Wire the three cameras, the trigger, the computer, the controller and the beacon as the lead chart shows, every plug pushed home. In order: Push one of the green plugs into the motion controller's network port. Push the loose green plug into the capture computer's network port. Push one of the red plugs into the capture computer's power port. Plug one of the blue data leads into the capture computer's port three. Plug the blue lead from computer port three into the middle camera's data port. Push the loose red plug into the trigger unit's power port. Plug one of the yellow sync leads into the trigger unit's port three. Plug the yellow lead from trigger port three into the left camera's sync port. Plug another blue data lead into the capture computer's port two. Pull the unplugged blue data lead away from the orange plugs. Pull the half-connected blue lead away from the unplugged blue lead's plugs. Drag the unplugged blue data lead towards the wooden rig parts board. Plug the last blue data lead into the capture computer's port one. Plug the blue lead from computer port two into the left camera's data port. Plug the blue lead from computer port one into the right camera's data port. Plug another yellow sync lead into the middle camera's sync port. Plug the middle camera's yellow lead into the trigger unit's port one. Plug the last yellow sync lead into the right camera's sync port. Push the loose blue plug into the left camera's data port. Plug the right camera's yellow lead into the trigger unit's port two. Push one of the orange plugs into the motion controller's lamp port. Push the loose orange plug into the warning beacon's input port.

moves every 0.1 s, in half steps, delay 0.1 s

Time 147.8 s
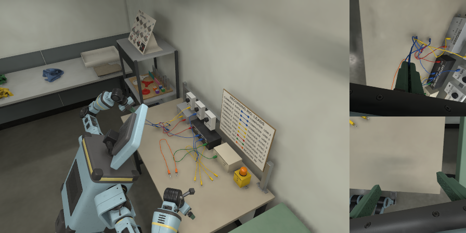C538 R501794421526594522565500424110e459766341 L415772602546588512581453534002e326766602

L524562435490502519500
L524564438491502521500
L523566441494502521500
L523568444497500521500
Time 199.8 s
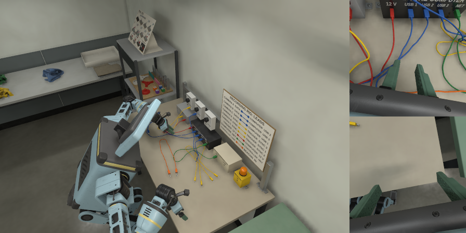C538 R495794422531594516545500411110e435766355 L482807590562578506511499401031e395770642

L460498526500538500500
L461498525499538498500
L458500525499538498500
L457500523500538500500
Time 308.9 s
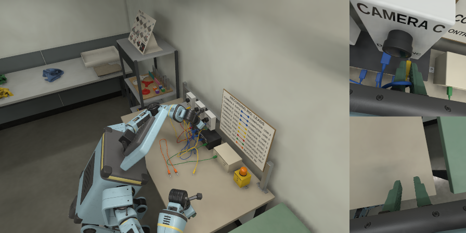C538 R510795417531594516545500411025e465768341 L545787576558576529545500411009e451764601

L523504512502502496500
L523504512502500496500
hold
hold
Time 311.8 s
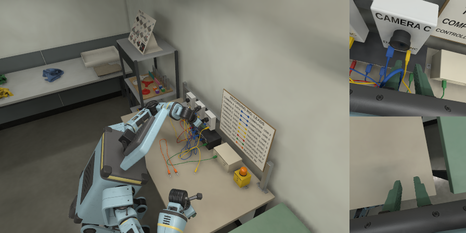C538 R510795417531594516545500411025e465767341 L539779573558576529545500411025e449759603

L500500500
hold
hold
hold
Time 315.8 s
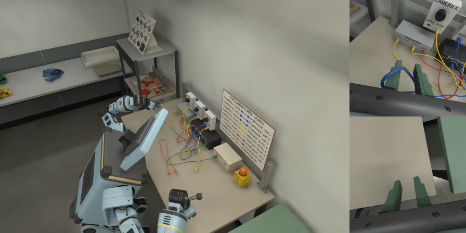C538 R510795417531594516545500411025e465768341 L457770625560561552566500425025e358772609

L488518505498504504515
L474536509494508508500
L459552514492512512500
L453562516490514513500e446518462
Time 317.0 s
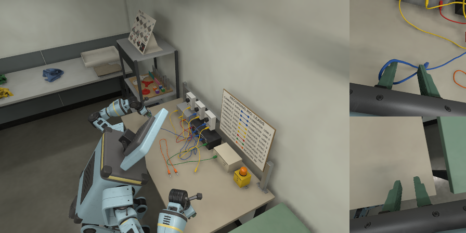C538 R510795417531594516545500411025e465768341 L438801630550584521535502406040e341776597

L482544497493530522500e508490509
L480544498493530522500e509488511
L480542498494530524500e516486515
L483538496494530524500e517488517
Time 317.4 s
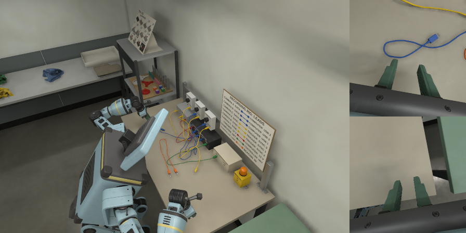C538 R510795417531594516545500411025e465768341 L435809629540591508516502401040e343774598

L489534493496526527500
L495526494502524530500
L498520494504522533500
L498520494504520533500
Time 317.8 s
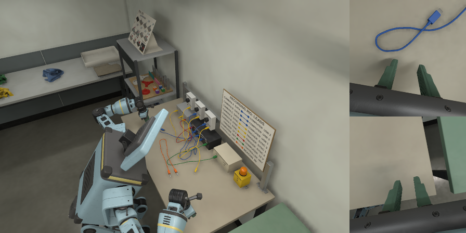C538 R510795417531594516545500411025e466768341 L432817628519598500493501400040e350770605

L499520493503520531500
L499514493503520531500
L502492493502514524500
L506466495502508514500
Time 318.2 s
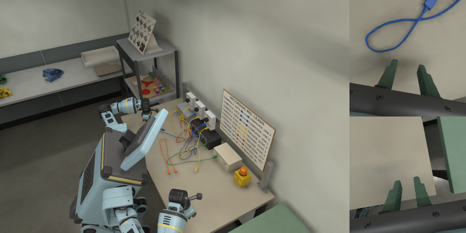C538 R510795417531594516545500411025e466768341 L432820627496600502478501402040e360767611

L507446496
L509436495
L510432494
L509432495e521486509
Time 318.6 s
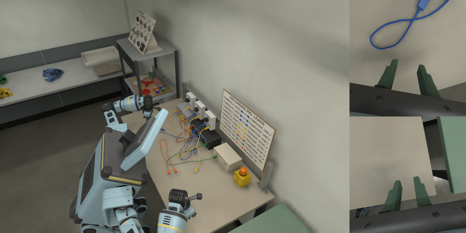C538 R510795417531594516545500411025e466768341 L434808626492600503476501403040e364766613

L509432495e516478507
L509436495e519478507
L507448496e518480506
L506462498e514484504
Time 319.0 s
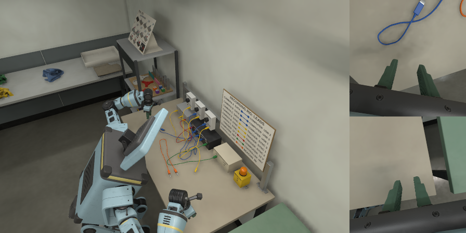C538 R510795417531594516545500411025e465767341 L435794625492600503476501403040e367762614

L502480499
hold
L500500500
hold
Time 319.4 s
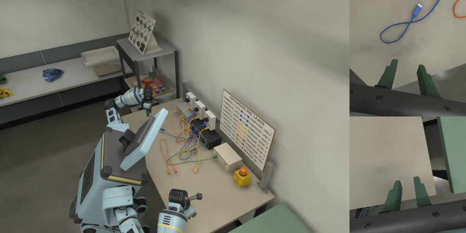C538 R510795417531594516545500411025e465768341 L436790625492600503476501403040e368761614

L502500499500500500491
L507500499498502494500
L513498500496502485500e486492493
L517496499493502477500e473484486
L523498496493504470500
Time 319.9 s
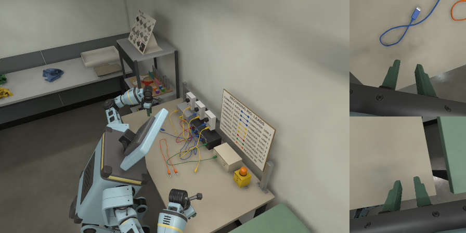C538 R510795417531594516545500411025e465768341 L437790624497600501475500403031e367760614

L526512496490508467500
L526526496489512465500
L523534496487516466500
L521538498487518469500
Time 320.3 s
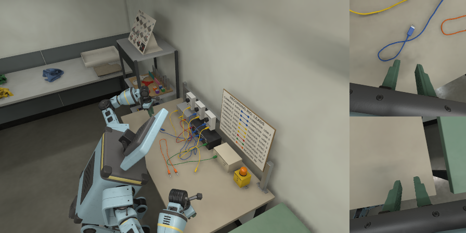C538 R510795417531594516545500411025e465768341 L443792623520598493470499405031e360759610

L520542499487516469500
L519542497487516469500
L519540497488516468500
L520542496490516469500
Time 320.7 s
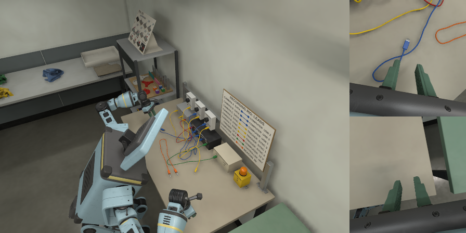C538 R510795417531594516545500411025e465768341 L448802623542588478456498410031e353763607

L527546495489514475500
L533546496489512481500e515524511
L527536495492508488500e513520510
L516520497498504494500
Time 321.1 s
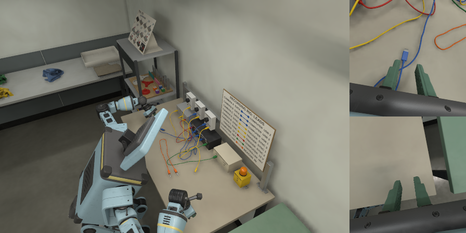C538 R510795417531594516545500411025e465768341 L454811622553578466447499415031e355767608

L506508498500500497500
hold
hold
hold
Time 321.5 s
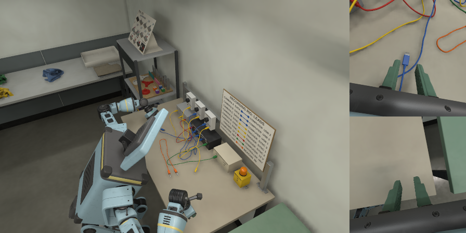C538 R510795417531594516545500411025e465768341 L455813621555576466447500415031e355768608

L510518497
L518534493498502501500
L521540490
L521538490
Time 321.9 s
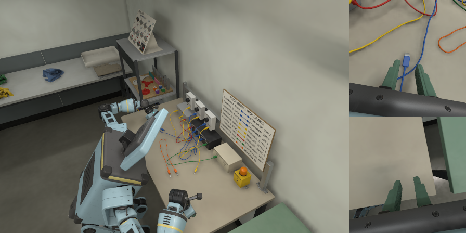C538 R510795417531594516545500411025e465768341 L457818620554576465446499416031e358768610

L516532491
L510526494
L506522495
L505518496
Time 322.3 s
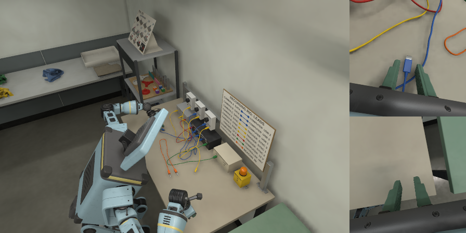C538 R510795417531594516545500411025e465768341 L461824618554576465446499416031e360768611

L503510497
L502506499501502502500
L502506499501502502469
hold
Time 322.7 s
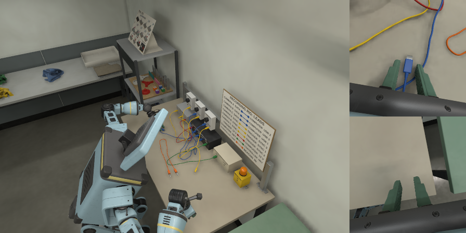C538 R510795417531594516545500411025e465768341 L461825618554577464445499416031e361768611

hold
hold
hold
hold
L504486505502494499500
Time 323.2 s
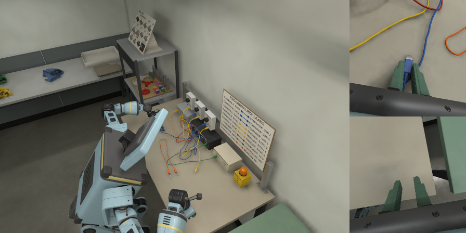C538 R510795417531594516545500411025e465768341 L461825618553577464445499416015e361768611

L506462508502490499500
L508430509500484500500
L509408511500478500500e489496493
L513406512500472500500e486496493
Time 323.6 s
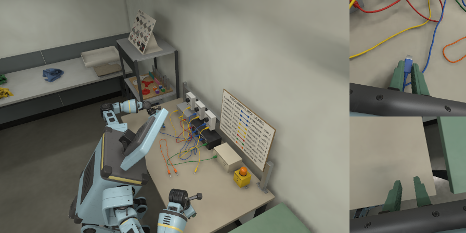C538 R510795417531594516545500411025e465768341 L462812620557577471455500411015e358767610

L514418514500466500500e490492495
L516442515500464500500e495490497
L514462514500464500500
L514470514500462500500
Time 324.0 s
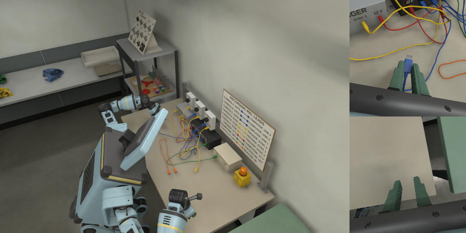C538 R510795417531594516545500411025e465768341 L465799623562577487479500402015e357765609

L513472515500462497500
L513474515500462497500
L513474515500462500500
L512474514500464500500
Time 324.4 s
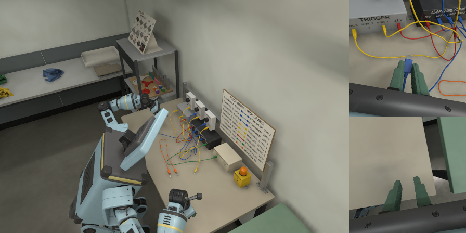C538 R510795417531594516545500411025e465768341 L468793626564576505508500400015e358762609

L513474515500464500500
L516474518500462500500
L525476521500464500500
L551482533500470500500
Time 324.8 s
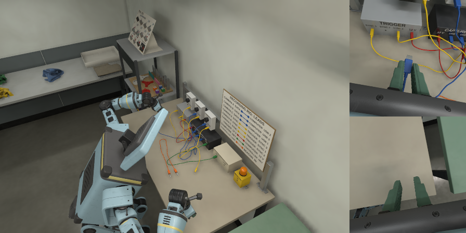C538 R510795417531594516545500411025e465768341 L472787630561576522534500406015e363761612

L579488543500478500500
L594496549
L597502549
L593504547
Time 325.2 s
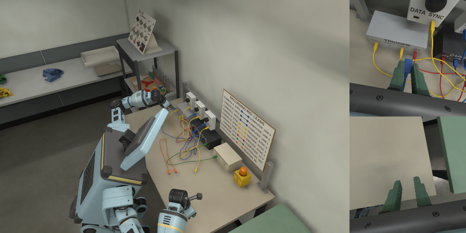C538 R510795417531594516545500411025e465768341 L490786639558577527543499410015e385766619

L586504543
L563502531e570514506
L540502519e544502502
L518498509
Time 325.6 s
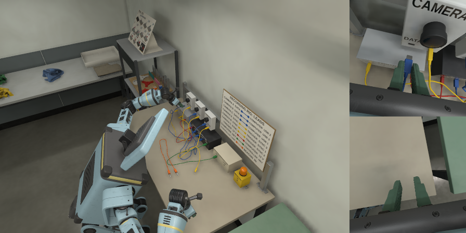C538 R510795417531594516545500411025e465767341 L504786646558577527543499410015e400769620

L505500503
hold
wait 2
L507500502502498499500
L514500507502496496500
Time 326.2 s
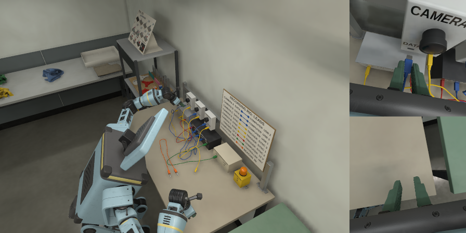C538 R510795417531594516545500411025e465767341 L505786646558576528543500410015e401769620

L518502509502496496500
L516500507
L515500508
L512498508
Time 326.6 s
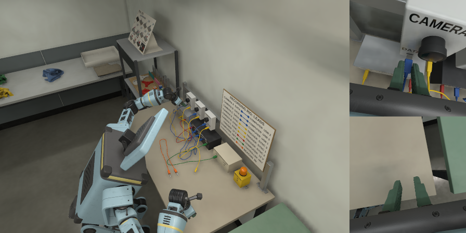C538 R510795417531594516545500411025e465767341 L508787648559575530545499411015e403770620

L510500505
hold
hold
L511502507502500496500
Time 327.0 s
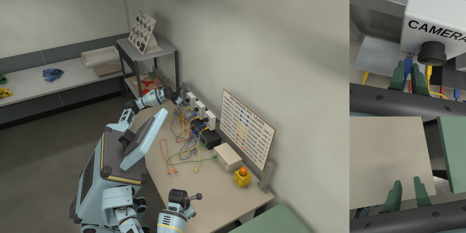C538 R510795417531594516545500411025e465767341 L509786648559575529545499411015e405770620

L516504510503500495500
L519504510503500495500
L520506512503498495500
hold
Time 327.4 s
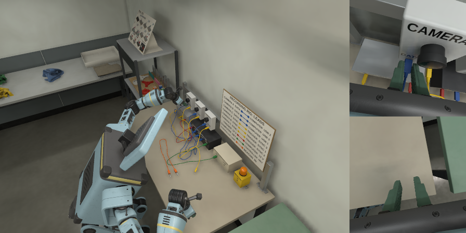C538 R510795417531594516545500411025e465767341 L511787649560574530545500411015e406770620

L515504508502500496500
L515504508502500496500
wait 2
L510502505502500499500
L504500502
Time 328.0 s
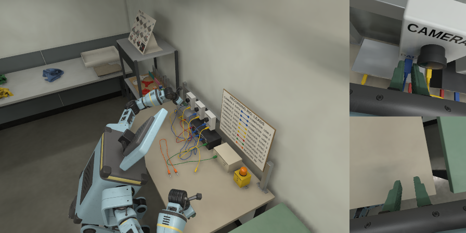C538 R509795417531594516545500411025e465767341 L511787649560574530545499411015e406770620

L500500500500500500500
L499498498498500501500
L497498497
hold
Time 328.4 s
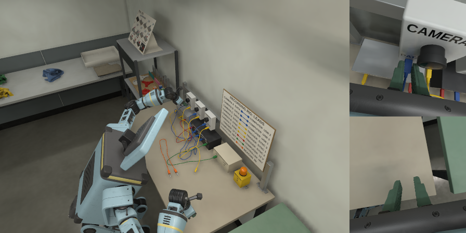C538 R510795417531594516545500411025e465767341 L511787649559575530545500411015e406770620

hold
L497498497500500500516
hold
L497500500
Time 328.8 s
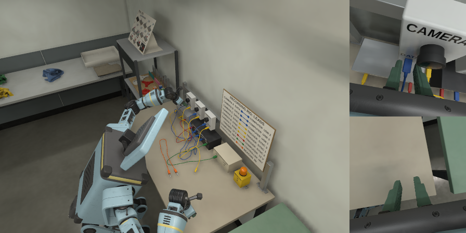C538 R510795417531594516545500411025e465767341 L510786649560574530545500411031e406770620

hold
L498500501
L490490495
L481480490
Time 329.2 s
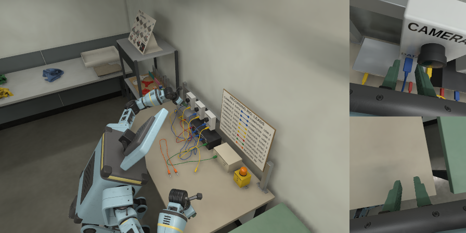C538 R510795417531594516545500411025e465767341 L509786648559575530545500411031e405770620

L471470485
L466466482
L473472486
L482484491
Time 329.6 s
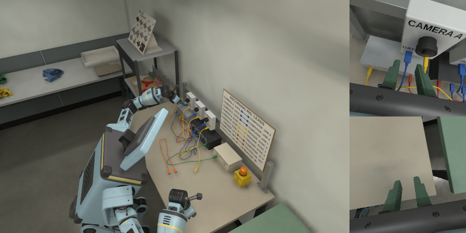C538 R510795417531594516545500411025e465767341 L503779645560574530545500411031e400768620

L492494496
hold
hold
L509500489498500501494
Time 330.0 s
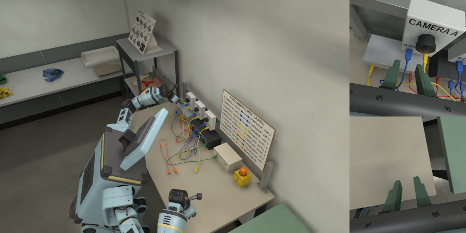C538 R510795417531594516545500411025e465767341 L502779645560575530545500411031e399768620

L517500477
L523502465498502504500
L525502461
L523502468500502503500
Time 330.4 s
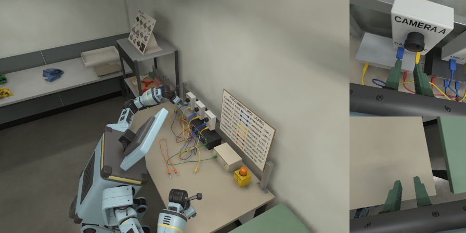C538 R510795417531594516545500411025e465767341 L506779638558576529544500410025e404769620

L514502480500502503500
L506500492
hold
L500500500
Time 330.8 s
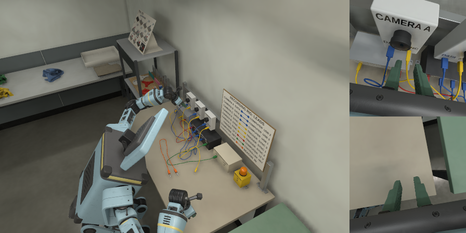C538 R510795417531594516545500411025e465767341 L508779636558577528544500410025e406769620

hold
L503504500
L512514505
L523524512
L529530515e514504498
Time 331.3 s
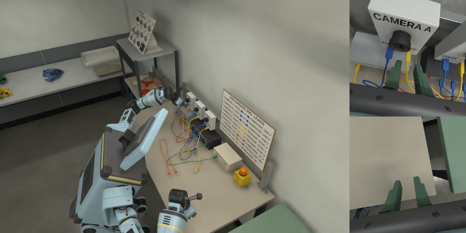C538 R510795417531594516545500411025e465767341 L511782637558577528544500410025e408770620

L527530514e512502498
L522524510
L514518507
L505512503
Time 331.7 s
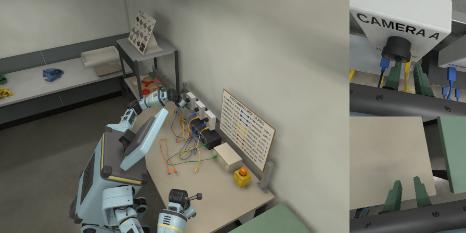C538 R510795417531594516545500411025e465768341 L515787639557577528544500410025e411770619

L503504500
hold
L500498500500500500475
hold
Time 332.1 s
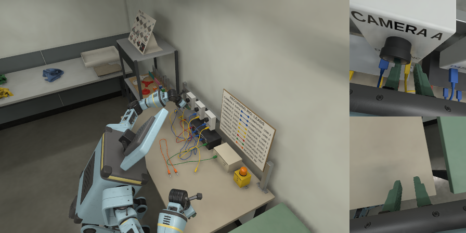C538 R510795417531594516545500411025e465768341 L516787639557577528544500410016e412770619

L500500500
hold
hold
hold
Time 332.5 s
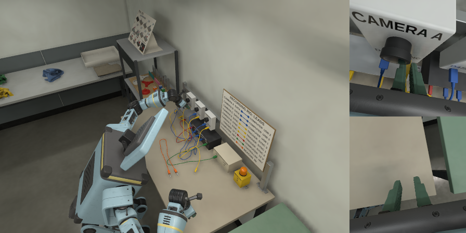C538 R510795417531594516545500411025e465768341 L516787639557577528544500410009e412770619

L505502503500500497500
L512504505502500496500
L516506507502500496500
L518506509502500496500
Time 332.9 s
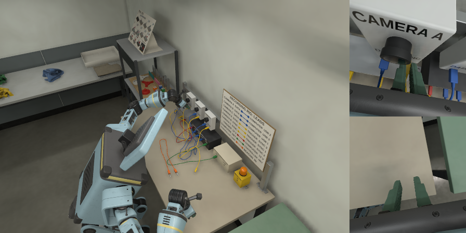C538 R509795417531594516545500411025e465768341 L516787639558576528544500410009e412771619

L519506510
hold
hold
L511504507
L504504502502500499500
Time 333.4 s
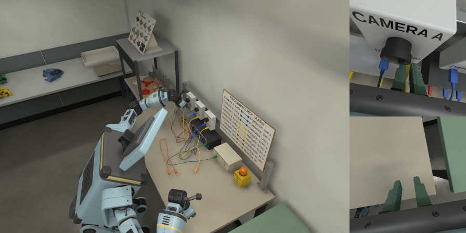C538 R509795417531594516545500411025e465768341 L516787639558576528544500410009e412771619

L500502500500500500500
L499500498498500501500
L499500498
hold
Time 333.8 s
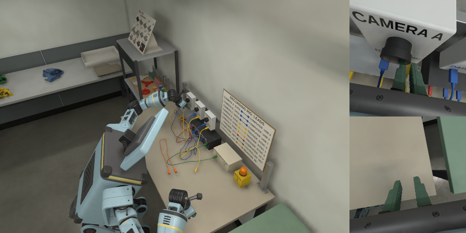C538 R510795417531594516545500411025e465768341 L516787639558577528544499410009e411771619

hold
L499500498500500500516
hold
hold
hold
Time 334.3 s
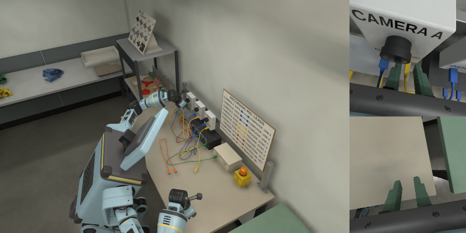C538 R510795417531594516545500411025e465768341 L516787639558577528544500410025e411771619

L495496497
L486486493
L475474489
L469464485
